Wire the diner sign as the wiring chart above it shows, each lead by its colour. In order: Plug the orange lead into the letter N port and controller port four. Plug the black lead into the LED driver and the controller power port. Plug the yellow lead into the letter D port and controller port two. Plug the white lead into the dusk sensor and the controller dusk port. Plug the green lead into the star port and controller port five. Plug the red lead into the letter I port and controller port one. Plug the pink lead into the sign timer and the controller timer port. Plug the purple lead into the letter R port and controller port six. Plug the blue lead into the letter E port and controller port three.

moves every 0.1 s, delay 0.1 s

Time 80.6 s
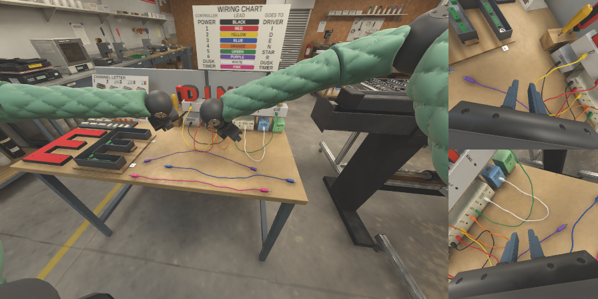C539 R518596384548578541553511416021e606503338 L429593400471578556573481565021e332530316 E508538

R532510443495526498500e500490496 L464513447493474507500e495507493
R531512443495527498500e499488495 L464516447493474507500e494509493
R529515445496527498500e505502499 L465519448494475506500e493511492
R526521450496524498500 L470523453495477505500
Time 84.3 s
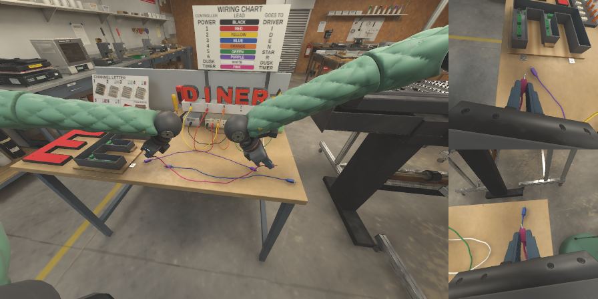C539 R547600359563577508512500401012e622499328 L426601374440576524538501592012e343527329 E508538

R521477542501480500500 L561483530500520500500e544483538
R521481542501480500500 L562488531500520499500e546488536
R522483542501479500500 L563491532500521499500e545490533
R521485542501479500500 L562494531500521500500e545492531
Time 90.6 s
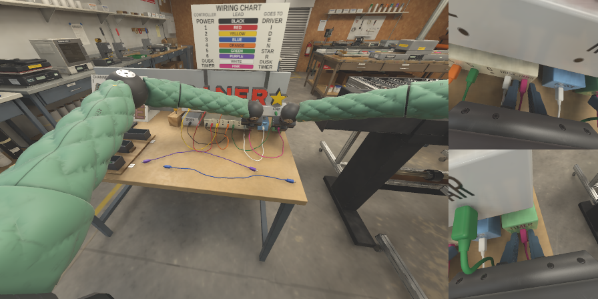C539 R580616444509576564599500486021e649522316 L539615449508577563599501486021e419535371 E508538

R495465471 L495464471e493482496
R491461465499504500500 L485460466500496499500e487479494
R487461461499509500500 L472462463500490500500
R481468462500514500500e491480500 L457469465500484500500
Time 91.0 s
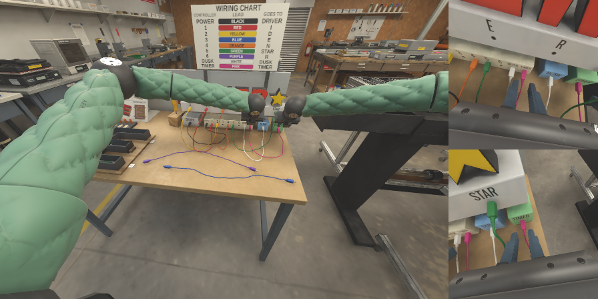C539 R578602432511576563598500482021e653514309 L534601437507576564599500490021e411524367 E508538

R479478466500519500500 L445479469499479500500
R477487470499523500500 L438488474499475500500
R477493472499525500500 L436494476500473501500
R478497473500525499500 L436497477500472501500
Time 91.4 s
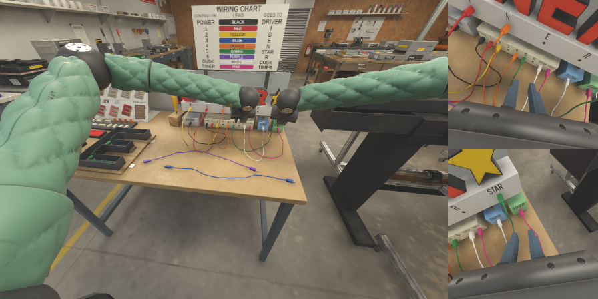C539 R570593418528577558589501455021e646506313 L512593425487576563598499521021e398519363 E508538

R479499474500525499500e466494526 L438499478499473500500e476500491
R479500473500525500500e464496527 L437500478499472500500
R479500474499525500500 L439501478500473501500
R480502475499525500500 L440503478500473501500
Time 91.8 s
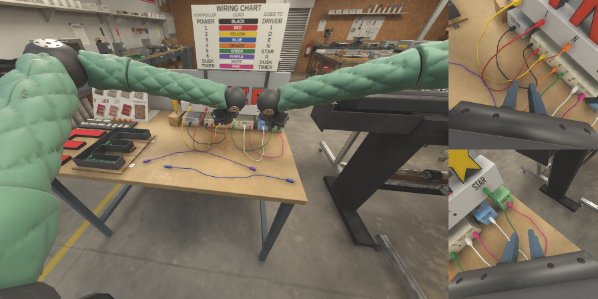C539 R562593407547576544568501427021e634503322 L486593416464577553582499557021e386518357 E508538

R480504475500525500500 L440504478499472501500
R480505474500525500500 L440505478499472501500e474505488
R480504474500525500500 L442505478500473501500e477493485
R481505474500525500500 L443504477500472500500e476496484
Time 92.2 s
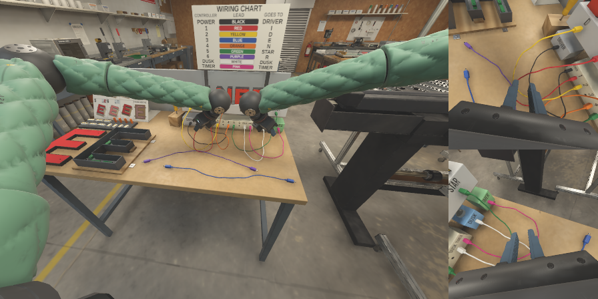C539 R553595396560577524537501407021e623504330 L461595407446577535554500584021e373517350 E508538

R482506475499524500500 L445504477500472500500e473506485
R481507474499524500500e470502516 L443507477499472501500e474501483
R480508475500524500500e466493513 L444509478499473501500e476498482
R480509475500525500500e472501513 L445509478500473500500e473506481
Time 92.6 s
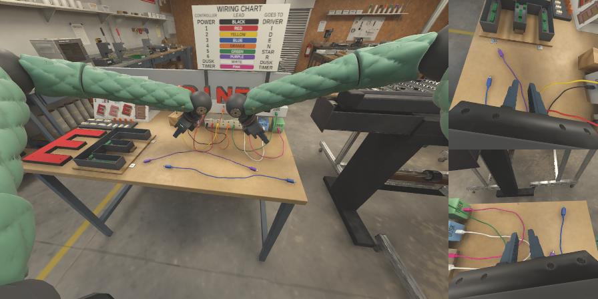C539 R545599386564576501502500400021e612503335 L437598398437577511518500598021e360517341 E508538

R481512475500525500500 L446512477500472500500e469516480
R483518477500523500500 L452517480500475501500e473520483
R485523480500521501500 L458522482500477501500e478521486
R488526484500517501500 L467525486499481501500
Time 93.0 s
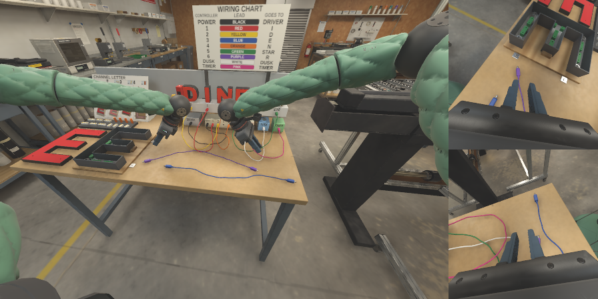C539 R537605376561576479467501406021e607508340 L416605390437577487480500598021e347523332 E508538

R492526488500512501500 L476526489499486500500
R496521492500508500500 L485520493500491500500
R498514495500505500500 L491513495501495500500
R499507497 L496505497501498500500
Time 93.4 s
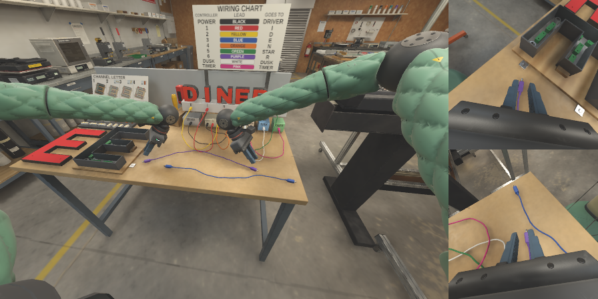C539 R534616372557576469452501413021e606515343 L406615386441577475461500592021e343529328 E508538

R500502498500501501500 L499501498500499500500
R501499498
hold
hold
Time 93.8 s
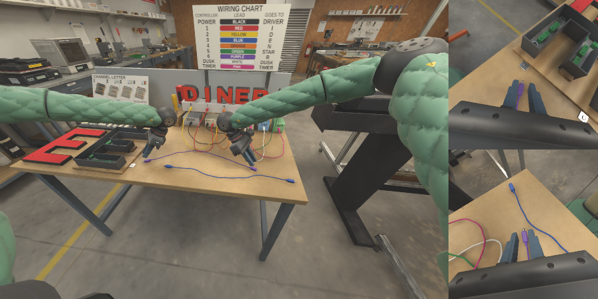C539 R533617372556577468450500413021e606516343 L405617385441577474460500592021e342530328 E508538

hold
R501498499 L501498499
R502498499 L503497499
hold
R502499499
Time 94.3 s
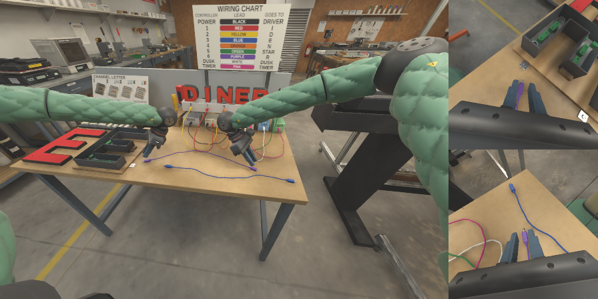C539 R534617372556577468450500413021e606516343 L406616386441577474460500592021e343530329 E508538

hold
hold
R501505499500501500500 L501505498
R501511498500502500500 L501511498500499500500
